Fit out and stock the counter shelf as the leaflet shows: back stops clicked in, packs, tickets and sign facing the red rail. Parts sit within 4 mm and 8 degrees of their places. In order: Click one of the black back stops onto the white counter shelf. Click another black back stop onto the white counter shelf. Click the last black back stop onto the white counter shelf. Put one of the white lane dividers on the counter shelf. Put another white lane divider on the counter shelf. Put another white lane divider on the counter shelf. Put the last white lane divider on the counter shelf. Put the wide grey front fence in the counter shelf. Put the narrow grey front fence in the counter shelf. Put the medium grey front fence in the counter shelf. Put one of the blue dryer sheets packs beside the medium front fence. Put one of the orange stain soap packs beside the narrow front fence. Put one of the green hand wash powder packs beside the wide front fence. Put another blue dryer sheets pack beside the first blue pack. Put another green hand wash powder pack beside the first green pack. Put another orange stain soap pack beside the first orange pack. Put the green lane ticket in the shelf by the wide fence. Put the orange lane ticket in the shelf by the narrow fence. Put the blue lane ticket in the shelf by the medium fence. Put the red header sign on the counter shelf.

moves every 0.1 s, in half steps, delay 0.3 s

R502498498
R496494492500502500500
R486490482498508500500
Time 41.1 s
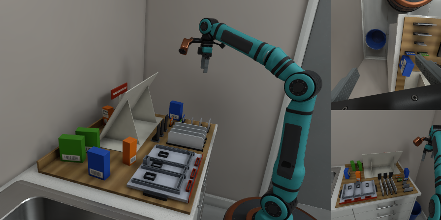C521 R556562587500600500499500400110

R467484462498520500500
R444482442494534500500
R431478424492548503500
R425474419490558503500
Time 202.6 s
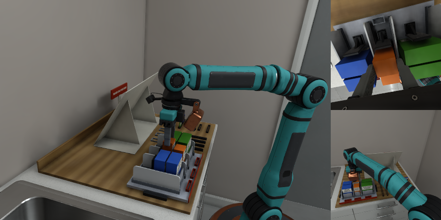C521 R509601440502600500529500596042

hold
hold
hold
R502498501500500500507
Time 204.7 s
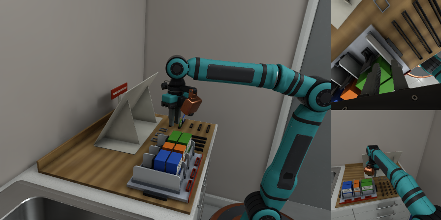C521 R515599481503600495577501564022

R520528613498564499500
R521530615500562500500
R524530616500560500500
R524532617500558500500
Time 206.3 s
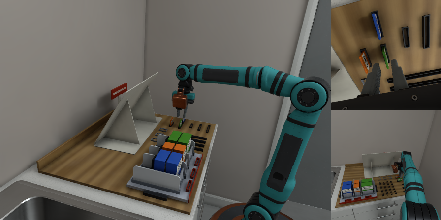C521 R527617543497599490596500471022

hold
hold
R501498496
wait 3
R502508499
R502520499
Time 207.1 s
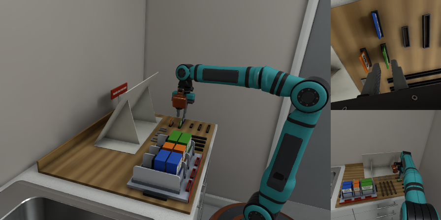C521 R527617543497599490596500471022

R502532499
R501536498
R501530498
R502518499
R504508499
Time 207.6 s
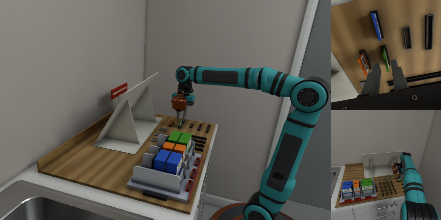C521 R527621543497599490596500471022

hold
hold
R502496499500500500478
hold
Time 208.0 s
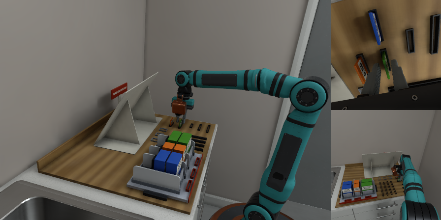C521 R527625543497599490596500471022

hold
R501498498
hold
hold
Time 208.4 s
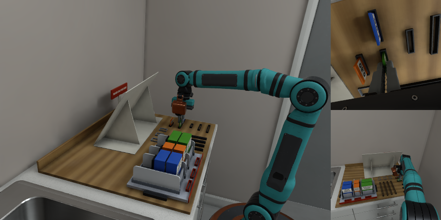C521 R527625543497599490596500471003

hold
R501482498
R503466491
R507458460
R512462423
R520472385
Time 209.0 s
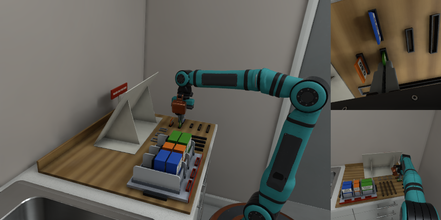C521 R527622542497599490596500471003

R526482367
R532490359
R537492359
R548492362
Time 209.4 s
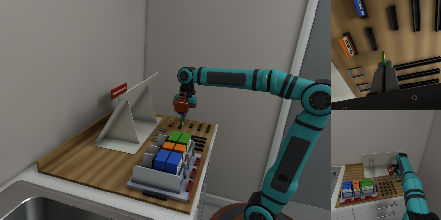C521 R530617524497600491596500471003

R557488366
R562480368
R561474371
R539468375
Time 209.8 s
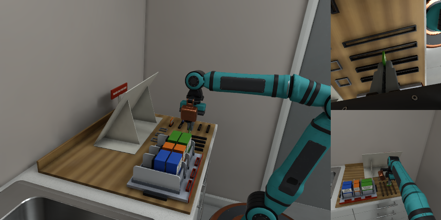C521 R538616499497600491596500471003

R515468378
R488474378
R469486378
R462506395
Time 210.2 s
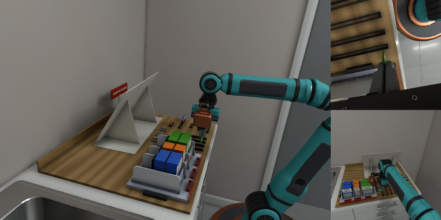C521 R546611475497600491596500471003

R465528421
R479536452
R489532476
R498520492
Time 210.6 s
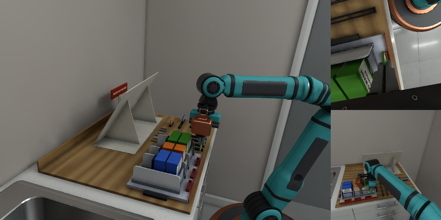C521 R540611456497600491596500471003

hold
R502502499
hold
hold
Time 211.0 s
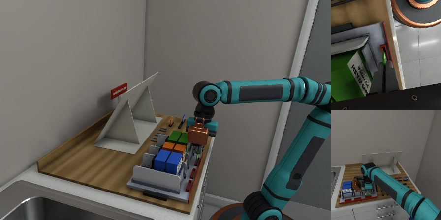C521 R538616453497599490596500471003

hold
R502498501
hold
R503498503
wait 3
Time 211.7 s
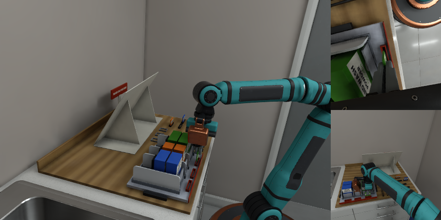C521 R538616453497599490596500471003

R502506501
R502512501
R502520501
R502522501
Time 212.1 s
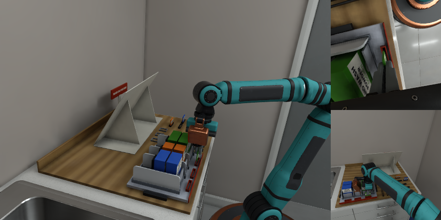C521 R538616453497599490596500471003

R502518501
R502512499
hold
hold
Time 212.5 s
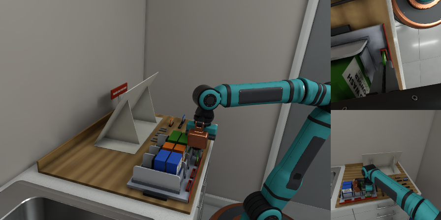C521 R538621453497599490596500471003

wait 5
R502500499500500500512
hold
R502498499
hold
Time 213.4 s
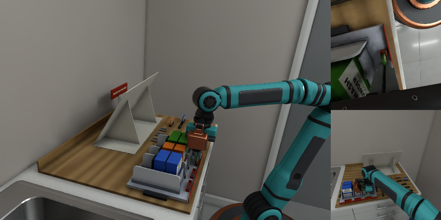C521 R538621453497599490596500471003

R502488499
R502474499
R505448509
R513418523
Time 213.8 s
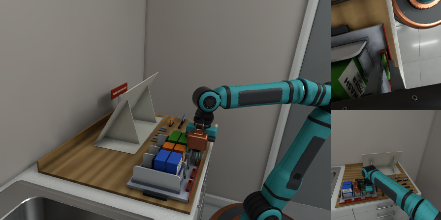C521 R538621453497599490596500471015

R522410552
R532426586
R530458612502500499507
R522484621
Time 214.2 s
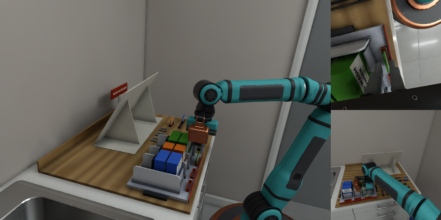C521 R540610456497599490596500471015

R503502622
R484514626
R464524630
R449528628
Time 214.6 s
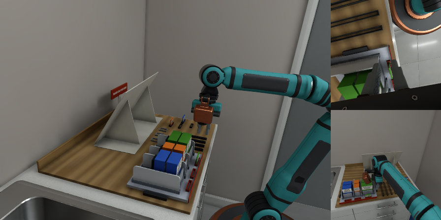C521 R544603476497599490596500471022

R439530625
R432530621
R430530619502500501500
R430528619
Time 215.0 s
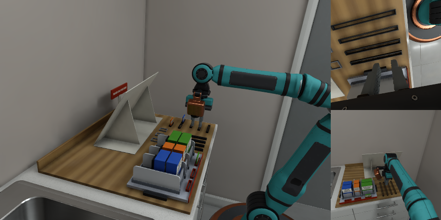C521 R537607499497599490596500471022

R435526622
R445522621
R457516613
R471510599
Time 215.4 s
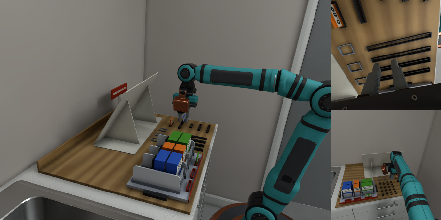C521 R524612521497599490596500471022

R482508579
R491508553
R499508530
hold
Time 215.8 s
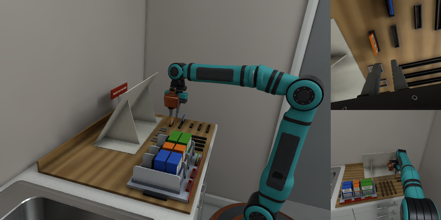C521 R516616543497599490596500471022

hold
hold
hold
hold
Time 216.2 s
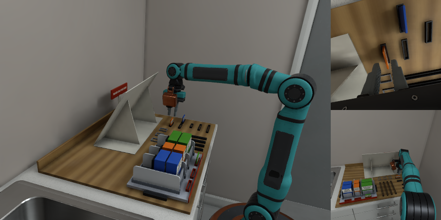C521 R515617547497600491596500471022

hold
R501496498
hold
hold
R501498498
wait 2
R501508498
R501520498
R501532498
R502534499500502500500
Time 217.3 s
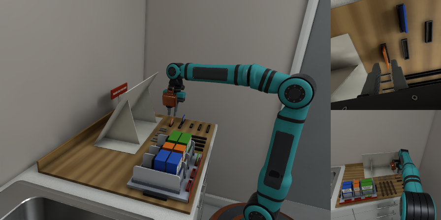C521 R515617547497600491596500471022

R502528499
R503520497
hold
hold
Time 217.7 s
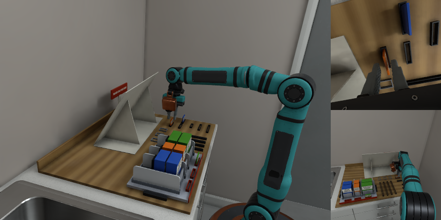C521 R515624547497600491595500470022

R502498499
R502498499500500500478
hold
hold
hold
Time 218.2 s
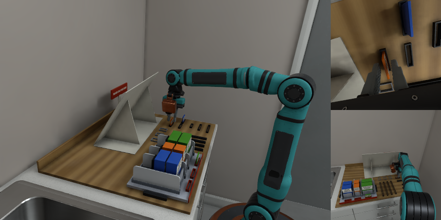C521 R515625547497600491595500470022

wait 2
R501484497
R504472492
R510466465
R519470433
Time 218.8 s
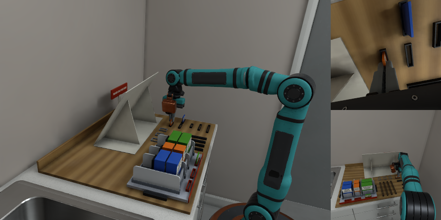C521 R515625547497600491595500470003

R530476403
R542478386
R550478378
R556476378
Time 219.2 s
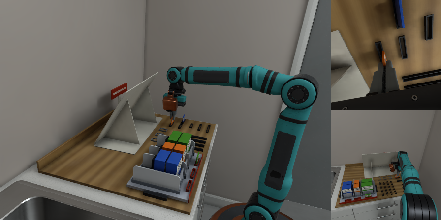C521 R517620539497600491595500470003

R559474379
R562472382
R560468383
R559468381
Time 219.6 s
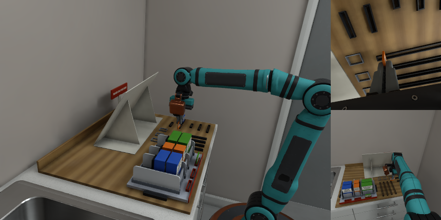C521 R526616517497600491595500470003

R554468378
R550470378
R539472377
R529476378
